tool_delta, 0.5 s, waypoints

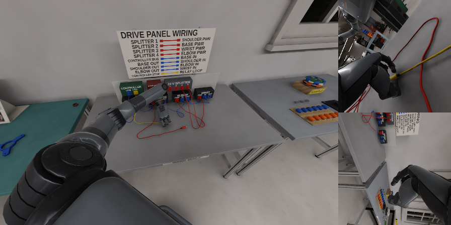R 577 315 130, 68 63 37, -33 -19 93, 17, tips 16 23 123, 26 69 125, 6 44 75, -13 40 67. L -25 592 501, 26 96 -6, -22 12 97, 11, tips 18 -27 107, 26 -64 108, 6 -44 74, -13 -40 66. Base. Head 30 44. Camera 597, 0 70 72, 100 0 0

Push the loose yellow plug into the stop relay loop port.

R500500500500500500501t500500500i500500500m500500500r500500500 L502501508500500500501t500499500i500500500m500500500r500500501 B500500499 E499500
